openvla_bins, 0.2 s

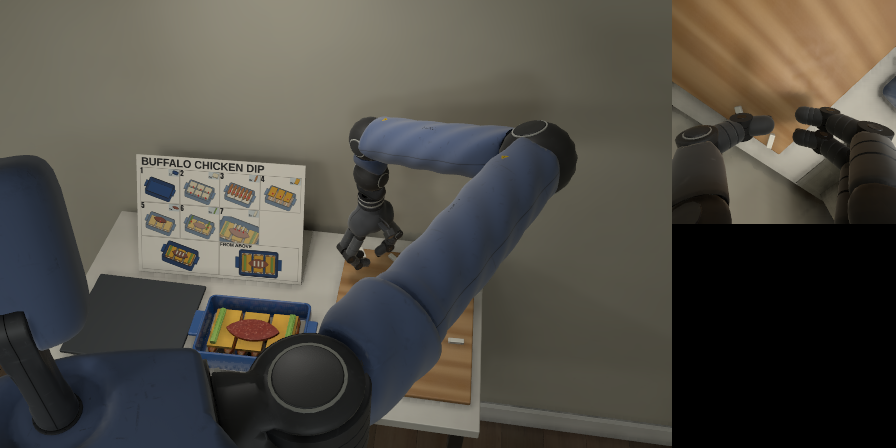R 85 80 1691, 3 72 69, -88 35 -32, 23, tips 0 -23 159, 15 22 160, -15 22 160. Camera 1332, -2 -72 -70

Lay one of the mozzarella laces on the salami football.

153 113 150 127 111 116 38 128 128 128 128 128 128 128 128 128
